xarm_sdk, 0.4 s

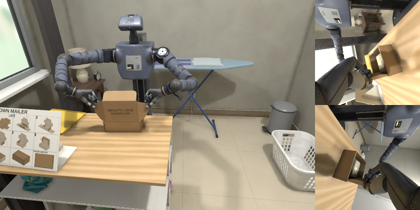R 577 -147 177, 38 69 -62, -88 47 -1, 0, tips 15 40 125, 23 52 125, 6 54 125, -9 40 59, -21 40 53. L 554 170 178, 48 -63 -61, 80 60 1, 0, tips 15 -39 125, 24 -51 125, 6 -54 124, -10 -40 59, -21 -40 53. Base. Camera 1597 385 745, -87 -13 -47, -12 99 -3
right.set_servo_cartesian([576.9, -146.8, 177.4, -178.7, 51.9, -117.3])
right.set_gripper_position(0)
right.move_thumb(15.3, 39.7, 124.5)
right.move_index(23.0, 52.1, 124.9)
right.move_middle(5.7, 54.4, 124.7)
right.move_ring(-9.5, 40.4, 58.7)
right.move_little(-21.4, 40.4, 53.3)
left.set_servo_cartesian([553.6, 169.5, 178.1, 178.9, 52.2, 126.1])
left.set_gripper_position(0)
left.move_thumb(15.3, -38.7, 124.8)
left.move_index(24.0, -50.7, 125.2)
left.move_middle(6.3, -53.7, 124.5)
left.move_ring(-9.8, -40.4, 58.7)
left.move_little(-21.5, -40.0, 53.1)
base.move(0.0, 0.0, 0.0)

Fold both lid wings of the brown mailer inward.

right.set_servo_cartesian([551.3, -120.1, 178.2, -179.6, 51.9, -135.1])
right.move_thumb(16.0, 53.9, 119.5)
right.move_index(21.2, 45.2, 122.2)
right.move_middle(5.6, 50.2, 122.3)
right.move_ring(-10.5, 41.3, 56.6)
right.move_little(-21.5, 41.8, 51.3)
left.set_servo_cartesian([533.1, 139.7, 177.6, 179.7, 51.9, 143.8])
left.move_thumb(16.7, -54.9, 119.1)
left.move_index(21.9, -43.8, 122.4)
left.move_middle(6.3, -49.9, 122.2)
left.move_ring(-9.8, -42.0, 55.8)
left.move_little(-21.4, -40.8, 52.2)
